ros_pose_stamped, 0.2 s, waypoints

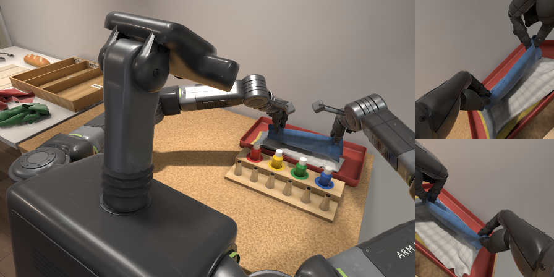R 723 -184 903, 21 8 -97, 95 21 22, 0, tips 12 39 123, 24 49 125, 6 54 125, -10 43 56, -22 42 51. L 717 -10 880, 20 -5 -98, -95 22 -21, 0, tips 13 -41 125, 25 -48 125, 2 -49 126, -10 -43 56, -22 -42 51. Base. Camera -101 -238 1380, 70 43 -56, 54 -84 3
right_pose: {position: {x: 0.7229, y: -0.1844, z: 0.9027}, orientation: {x: 0.623, y: 0.774, z: 0.098, w: 0.056}}
right_gripper: {position: 0.0000}
right_thumb: {thumb_x: 0.0125, thumb_y: 0.0391, thumb_z: 0.1234}
right_index: {index_x: 0.0240, index_y: 0.0487, index_z: 0.1252}
right_middle: {middle_x: 0.0061, middle_y: 0.0537, middle_z: 0.1248}
right_ring: {ring_x: -0.0096, ring_y: 0.0427, ring_z: 0.0560}
right_little: {little_x: -0.0219, little_y: 0.0419, little_z: 0.0506}
left_pose: {position: {x: 0.7173, y: -0.0096, z: 0.8795}, orientation: {x: -0.620, y: 0.778, z: -0.084, w: 0.063}}
left_gripper: {position: 0.0000}
left_thumb: {thumb_x: 0.0133, thumb_y: -0.0408, thumb_z: 0.1254}
left_index: {index_x: 0.0253, index_y: -0.0479, index_z: 0.1250}
left_middle: {middle_x: 0.0016, middle_y: -0.0494, middle_z: 0.1257}
left_ring: {ring_x: -0.0105, ring_y: -0.0427, ring_z: 0.0559}
left_little: {little_x: -0.0219, little_y: -0.0417, little_z: 0.0511}
base: {forward: 0.0000, left: 0.0000, turn_left: 0.000}

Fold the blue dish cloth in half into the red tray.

right_pose: {position: {x: 0.7205, y: -0.1844, z: 0.9023}, orientation: {x: 0.623, y: 0.774, z: 0.098, w: 0.055}}
right_thumb: {thumb_x: 0.0166, thumb_y: 0.0552, thumb_z: 0.1174}
right_index: {index_x: 0.0204, index_y: 0.0374, index_z: 0.1208}
right_middle: {middle_x: 0.0061, middle_y: 0.0467, middle_z: 0.1213}
right_ring: {ring_x: -0.0101, ring_y: 0.0423, ring_z: 0.0561}
right_little: {little_x: -0.0213, little_y: 0.0411, little_z: 0.0513}
left_pose: {position: {x: 0.7149, y: -0.0095, z: 0.8772}, orientation: {x: -0.620, y: 0.778, z: -0.083, w: 0.063}}
left_thumb: {thumb_x: 0.0169, thumb_y: -0.0652, thumb_z: 0.1151}
left_index: {index_x: 0.0208, index_y: -0.0376, index_z: 0.1205}
left_middle: {middle_x: 0.0047, middle_y: -0.0388, middle_z: 0.1196}
left_ring: {ring_x: -0.0107, ring_y: -0.0430, ring_z: 0.0557}
left_little: {little_x: -0.0212, little_y: -0.0409, little_z: 0.0514}
base: {forward: 0.0000, left: -0.0001, turn_left: 0.000}
